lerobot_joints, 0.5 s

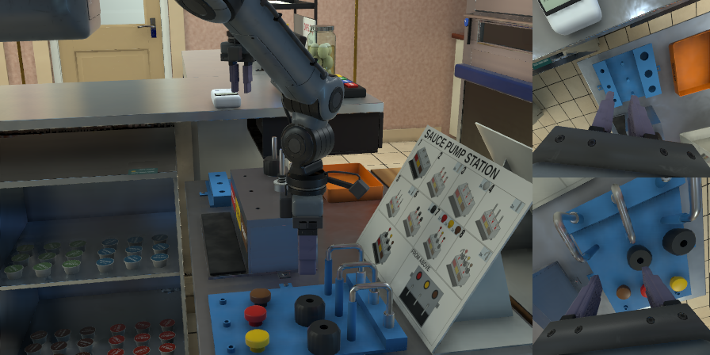R joints 82 48 -124 93 -51 -7 -34, 436 -325 97, -1 0 -100, -19 -98 0, 66. L joints 113 65 -129 112 -69 2 14, 416 384 275, 0 0 -100, 86 -51 0, 26. Torso joints 579. Base. Camera 217 -1286 561, 15 94 -31, 99 -16 -2
{"right_j1.pos": 82.3, "right_j2.pos": 47.9, "right_j3.pos": -123.9, "right_j4.pos": 93.3, "right_j5.pos": -50.8, "right_j6.pos": -6.9, "right_j7.pos": -34.4, "right_grip.pos": 71, "left_j1.pos": 112.6, "left_j2.pos": 64.8, "left_j3.pos": -129.4, "left_j4.pos": 112.1, "left_j5.pos": -69.2, "left_j6.pos": 1.8, "left_j7.pos": 14.0, "left_grip.pos": 27, "t1.pos": 579.3, "forward.pos": 0.0, "left.pos": 0.0, "turn_left.pos": 0.0}

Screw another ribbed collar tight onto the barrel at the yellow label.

{"right_j1.pos": 75.9, "right_j2.pos": 50.1, "right_j3.pos": -122.1, "right_j4.pos": 86.3, "right_j5.pos": -46.5, "right_j6.pos": -6.4, "right_j7.pos": -53.0, "right_grip.pos": 71, "left_j1.pos": 112.5, "left_j2.pos": 64.8, "left_j3.pos": -129.4, "left_j4.pos": 112.1, "left_j5.pos": -69.2, "left_j6.pos": 1.8, "left_j7.pos": 14.0, "left_grip.pos": 27, "t1.pos": 579.9, "forward.pos": 0.0, "left.pos": -0.1, "turn_left.pos": 0.0}
